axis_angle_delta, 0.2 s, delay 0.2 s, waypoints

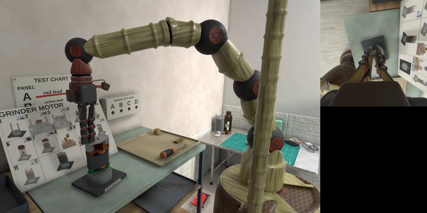R 392 559 192, 0 1 -100, 100 9 0, 8. Camera -244 781 440, 74 -64 -22, -65 -76 0

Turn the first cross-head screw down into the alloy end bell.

position: 0.4 -0.4 0.0; rotation: -0.01 0.01 -1.00 56.7; gripper: 0.0
